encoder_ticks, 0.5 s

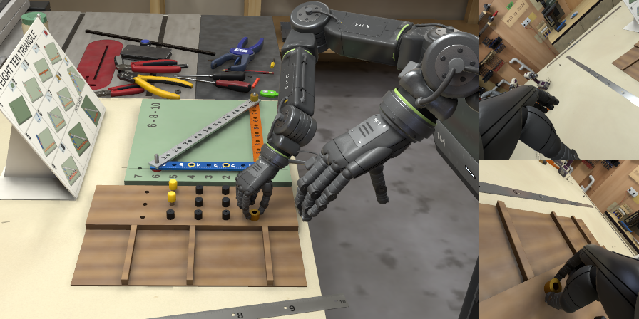R joints 89 50 -114 122 38 -52 73, 475 -126 33, 0 0 -100, 93 36 0, 9, tips 12 23 105, 13 53 106, 5 36 62, -9 34 55, -18 33 50. L joints 162 64 -132 107 101 -76 36, 471 319 393, 0 0 -100, -100 0 0, 81, tips 13 10 103, 18 -89 104, 3 -90 105, -11 -90 102, -24 -88 86. Torso joints 773. Base. Camera 710 879 829, -16 -82 -54, -98 17 3
3065,2613,751,3435,2484,1454,2874,9,12,23,105,13,53,106,5,36,62,-9,34,55,-18,33,50,3893,2775,541,3266,3202,1181,2460,81,13,10,103,18,-89,104,3,-90,105,-11,-90,102,-24,-88,86,773,0,0,2048

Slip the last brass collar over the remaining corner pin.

3147,2651,774,3425,2611,1437,2807,0,13,35,101,15,40,101,5,37,57,-8,34,51,-17,33,47,3893,2773,541,3263,3204,1180,2459,81,13,10,103,18,-89,104,3,-90,105,-11,-90,102,-24,-88,86,772,0,0,2048
